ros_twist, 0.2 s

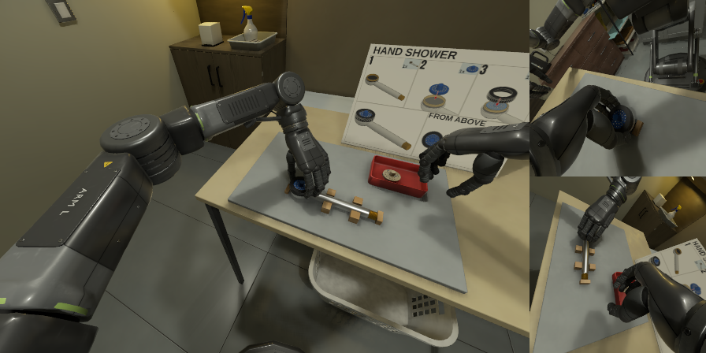R 495 -229 137, 0 0 -100, 70 71 0, 30, tips 15 24 124, 20 69 125, 4 69 125, -13 69 121, -28 71 110. L 523 28 47, -1 -1 -100, 74 67 -1, 52, tips 16 -14 124, 20 -81 125, 3 -81 125, -12 -75 122, -28 -77 109. Base. Camera 172 20 430, 67 20 -71, 23 -97 -5

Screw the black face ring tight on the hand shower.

right_twist: {linear: {x: 0.000, y: 0.000, z: 0.000}, angular: {x: 0.00, y: 0.00, z: 0.00}}
right_gripper: {position: 0.030}
right_thumb: {thumb_x: 0.000, thumb_y: 0.000, thumb_z: 0.000}
right_index: {index_x: 0.000, index_y: 0.000, index_z: 0.000}
right_middle: {middle_x: 0.000, middle_y: 0.000, middle_z: 0.000}
right_ring: {ring_x: 0.000, ring_y: 0.000, ring_z: 0.000}
right_little: {little_x: 0.000, little_y: 0.000, little_z: 0.000}
left_twist: {linear: {x: 0.000, y: 0.000, z: 0.000}, angular: {x: 0.00, y: 0.00, z: 0.00}}
left_gripper: {position: 0.037}
left_thumb: {thumb_x: 0.011, thumb_y: 0.050, thumb_z: 0.015}
left_index: {index_x: 0.000, index_y: -0.026, index_z: 0.005}
left_middle: {middle_x: 0.002, middle_y: -0.017, middle_z: 0.007}
left_ring: {ring_x: 0.000, ring_y: 0.000, ring_z: 0.000}
left_little: {little_x: 0.000, little_y: 0.000, little_z: 0.000}
cmd_vel: {linear: {x: 0.000, y: 0.000}, angular: {z: 0.00}}
